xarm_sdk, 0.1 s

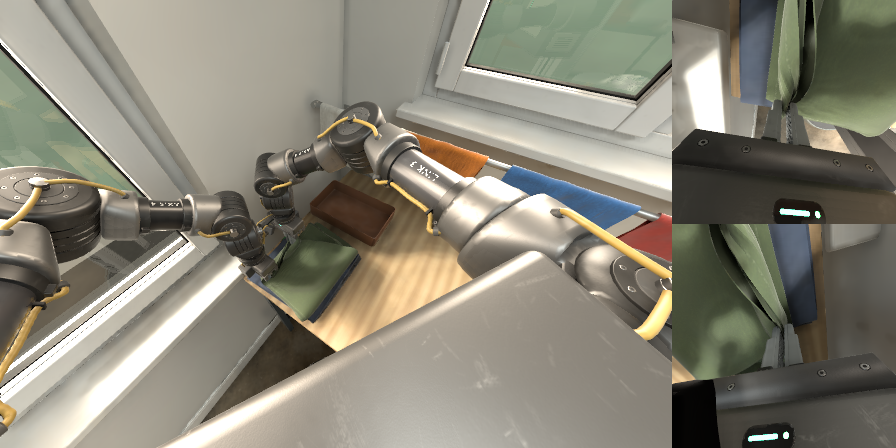R 566 -72 86, 0 0 -100, 87 50 0, 4. L 477 42 80, 0 0 -100, -86 -50 0, 9. Base. Head -25 53. Camera 118 -32 725, 55 -26 -79, -42 -91 0
right.set_servo_cartesian([566.2, -71.8, 86.3, -179.9, 0.1, 120.0])
right.set_gripper_position(32)
left.set_servo_cartesian([476.8, 41.9, 79.9, 179.9, 0.0, -59.7])
left.set_gripper_position(66)
base.move(0.0, 0.0, 0.0)
head.move(-25.0, 52.6)

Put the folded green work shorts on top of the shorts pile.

right.set_servo_cartesian([578.7, -66.5, 80.1, -179.9, 0.1, 120.0])
right.set_gripper_position(11)
left.set_servo_cartesian([485.7, 48.8, 75.7, 179.9, 0.0, -59.7])
left.set_gripper_position(45)
base.move(-0.1, 0.0, 0.0)
